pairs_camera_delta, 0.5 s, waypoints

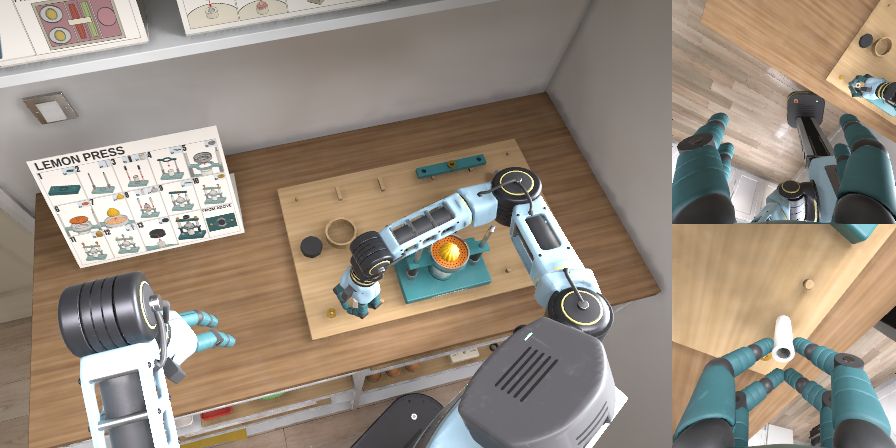R 41 181 1150, -12 56 82, 70 63 -33, 17, tips 18 -17 130, 19 16 131, -19 6 128, -19 -6 128. L -203 182 650, 0 46 89, 72 -61 32, 112, tips 19 66 131, 19 -66 131, -19 -66 131, -19 66 131. Base. Camera 2047, 0 -46 -89

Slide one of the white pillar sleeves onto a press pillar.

R: position x=+23 y=-53 z=-70 rotation rx=+0.0 ry=+1.4 rz=+2.8 grip=-15 thumb thumb_x=+0 thumb_y=+8 thumb_z=-3 index index_x=+0 index_y=-15 index_z=-6 middle middle_x=+0 middle_y=-4 middle_z=-2 ring ring_x=+0 ring_y=+4 ring_z=-2 | L: position x=+0 y=+0 z=+0
